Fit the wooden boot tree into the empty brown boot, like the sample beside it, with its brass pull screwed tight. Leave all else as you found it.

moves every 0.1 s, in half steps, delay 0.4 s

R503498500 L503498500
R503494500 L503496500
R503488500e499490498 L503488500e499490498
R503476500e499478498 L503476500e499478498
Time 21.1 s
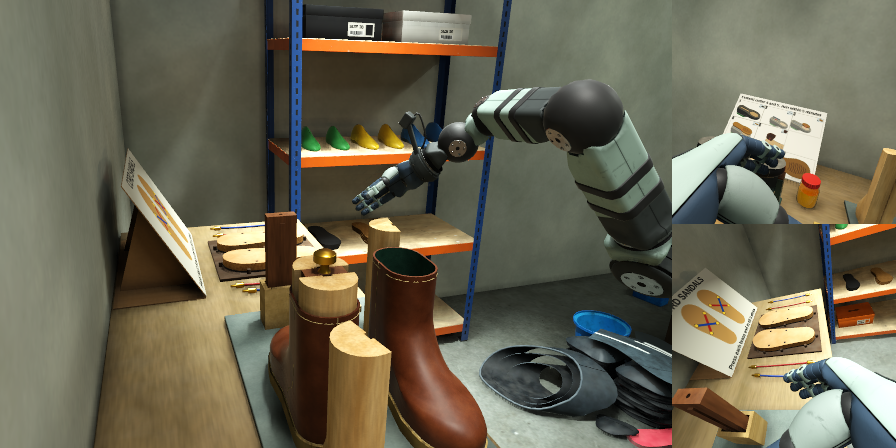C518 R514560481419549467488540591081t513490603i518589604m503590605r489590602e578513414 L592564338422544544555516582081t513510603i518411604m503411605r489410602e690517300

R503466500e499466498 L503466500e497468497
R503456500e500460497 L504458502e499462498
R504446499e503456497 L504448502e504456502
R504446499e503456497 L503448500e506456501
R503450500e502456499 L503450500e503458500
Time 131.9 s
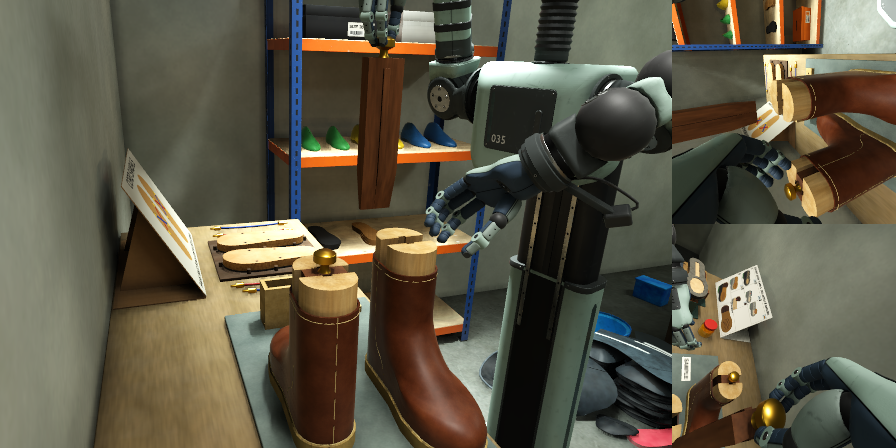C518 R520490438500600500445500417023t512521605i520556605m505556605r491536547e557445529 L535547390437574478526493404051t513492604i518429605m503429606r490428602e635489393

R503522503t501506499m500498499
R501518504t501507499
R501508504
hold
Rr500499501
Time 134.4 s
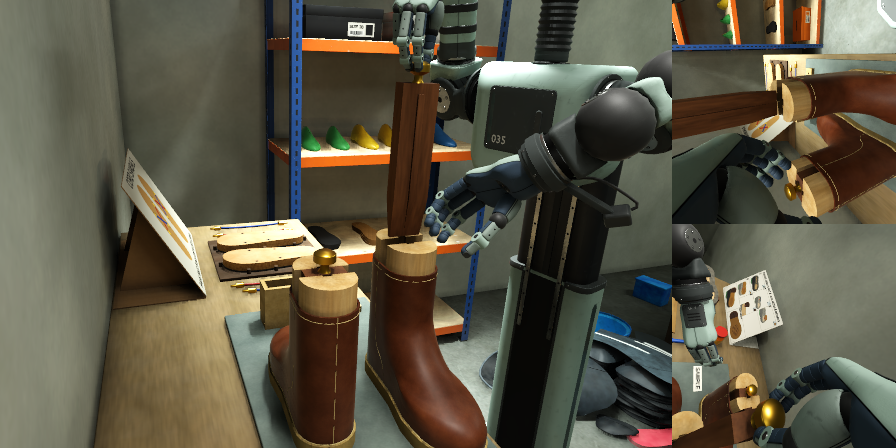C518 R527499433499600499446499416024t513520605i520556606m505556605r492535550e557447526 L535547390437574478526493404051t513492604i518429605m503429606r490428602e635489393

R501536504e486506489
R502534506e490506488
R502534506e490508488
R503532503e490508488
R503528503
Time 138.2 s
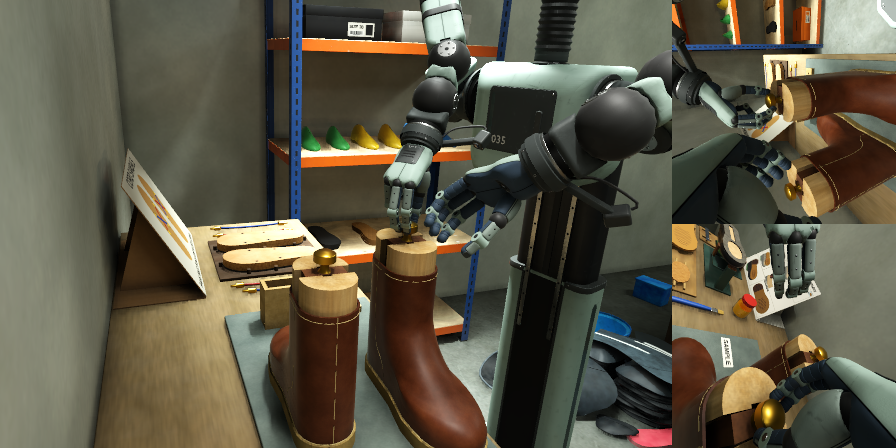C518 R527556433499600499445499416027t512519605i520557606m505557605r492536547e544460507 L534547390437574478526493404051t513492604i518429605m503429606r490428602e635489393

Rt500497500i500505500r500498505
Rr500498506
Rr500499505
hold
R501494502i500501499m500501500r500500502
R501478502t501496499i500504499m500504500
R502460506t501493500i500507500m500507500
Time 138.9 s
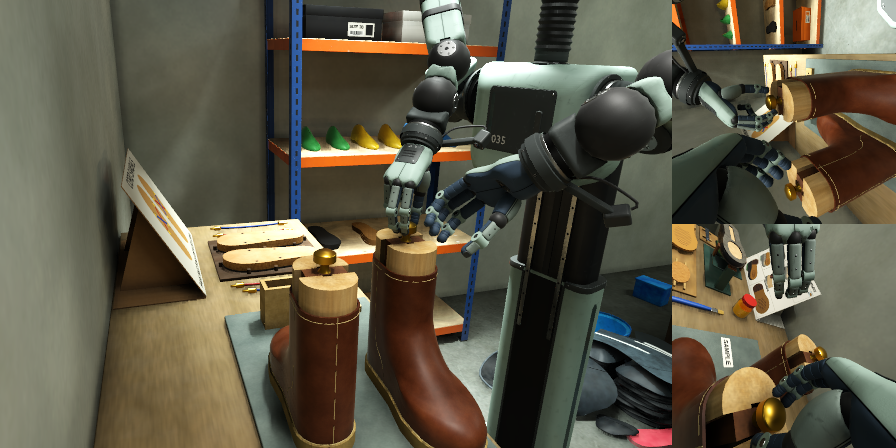C518 R527556433499600499445499416037t512515605i520564606m505563605r492534553e544460507 L534547390437574478526493404051t513492604i518429605m503429606r490428602e635489393

R508444522
R514438543
R523448569t500499500
R532462590e506462577
R536470597e484474585
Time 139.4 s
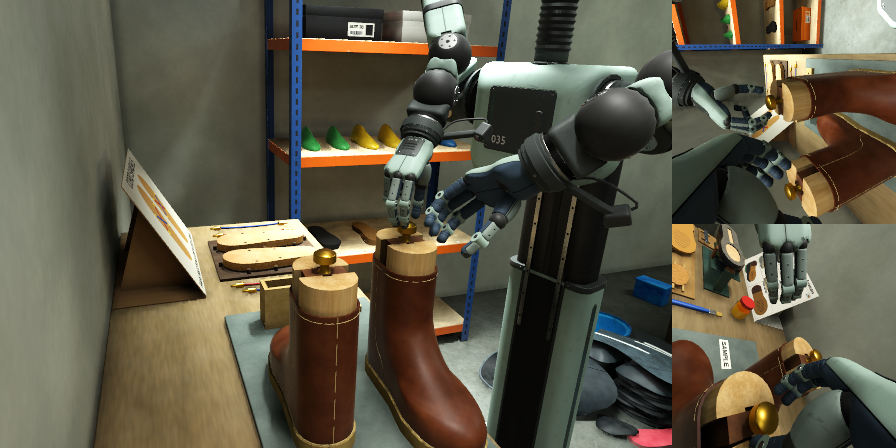C518 R528550433499600499445499417046t513510605i520569605m505569605r492534555e545456511 L534547390437574478526493404051t513492604i518429605m503429606r490428602e635489393

R536472597e464486589
R532472593e454498586
R528474585e454506579
R523480569e464510560
R516486549e475510539
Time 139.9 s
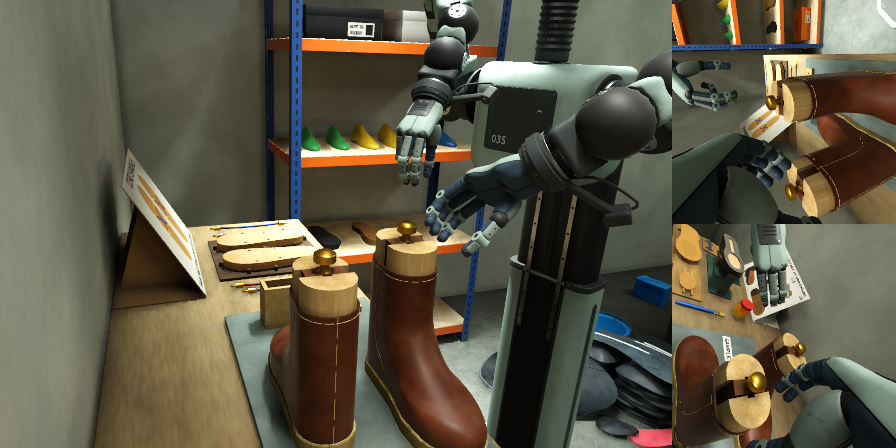C518 R535539453499600499445499417050t513508605i520571606m505571605r492534555e544448533 L535547390437574478526493404051t513492604i518429605m503429606r490428602e635489393

R509492524e485506517
hold
hold
hold
hold
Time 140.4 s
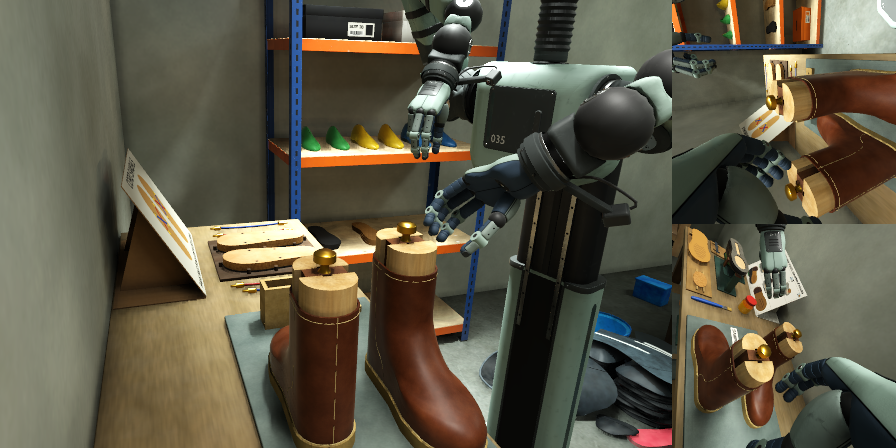C518 R541534471499600499445499417050t513508605i520571606m505571605r492534555e536449548 L534547390437574478526493404051t513492604i518429605m503429606r490428602e635489392

hold
hold
hold
hold
hold
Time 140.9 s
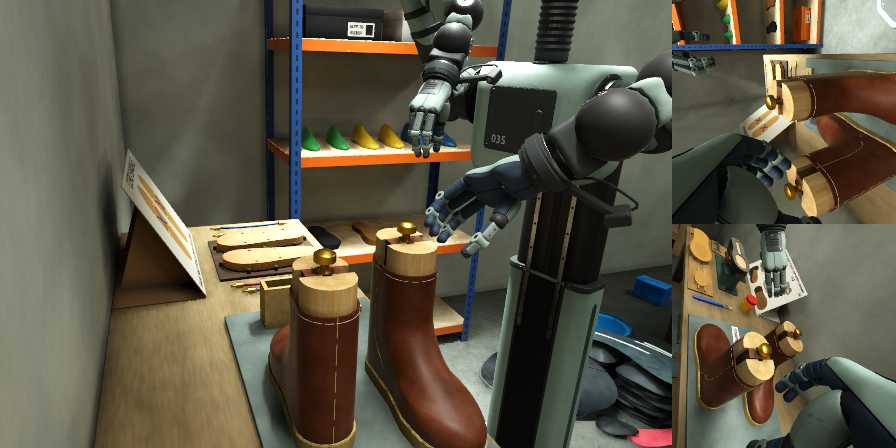C518 R541534470499600499445499417050t513508605i520571606m505571605r492534555e536449547 L534547390437574478526493404051t513492604i518429605m503429606r490428602e635489392

hold
hold
hold
hold
hold
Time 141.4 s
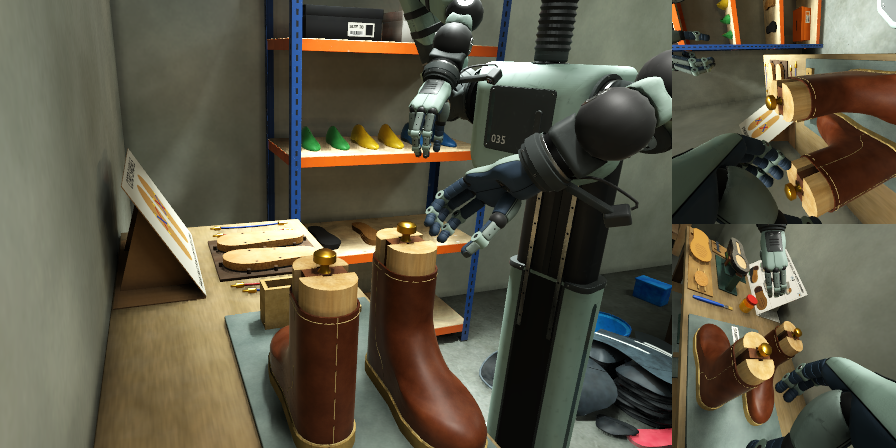C518 R541534471499600499445499417050t513508605i520571606m505571605r492534555e536449547 L534547390437574478526493404051t513492604i518429605m503429606r490428602e635489393

hold
hold
hold
hold
hold
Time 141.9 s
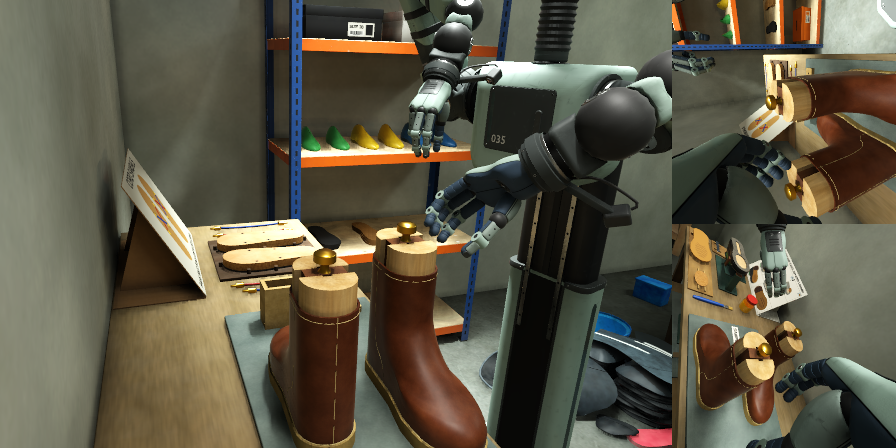C518 R541534471499600499445499417050t513508605i520571606m505571605r492534555e536449547 L534547390437574478526493404051t513492604i518429605m503429606r490428602e635489393

done
